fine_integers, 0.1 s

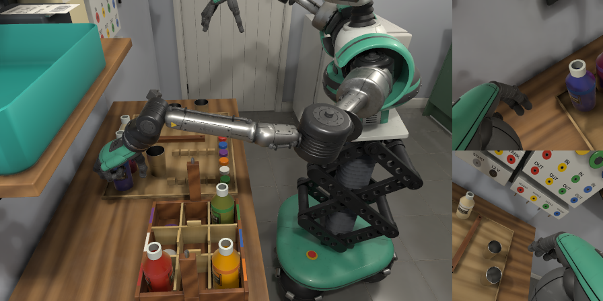R 484 -3 371, 0 0 -100, 100 0 0, 96, tips 15 -12 123, 21 106 124, 4 106 125, -13 107 122, -28 104 102. L 638 487 150, 2 -19 -98, -99 -16 1, 63, tips 15 -8 124, 23 -86 125, 6 -86 125, -10 -40 66, -22 -39 60. Base. Camera 299 1026 641, 14 -80 -58, -99 -17 0
48375,-340,37088,-22208,-22212,23,9600,1494,-1203,12306,2112,10564,12424,394,10633,12532,-1255,10668,12163,-2815,10436,10223,63820,48716,14953,22898,-19391,2168,6277,1520,-781,12427,2339,-8563,12499,599,-8553,12488,-967,-3978,6629,-2154,-3921,5956,0,0,0

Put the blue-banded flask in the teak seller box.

48365,-355,37097,-22201,-22209,20,9600,1492,-1200,12307,2113,10562,12425,393,10631,12533,-1256,10666,12164,-2815,10434,10224,66930,44396,15921,23036,-18662,2783,6666,1520,-581,12427,2339,-8763,12499,599,-8752,12488,-968,-3980,6643,-2138,-3922,5961,15,2,-1
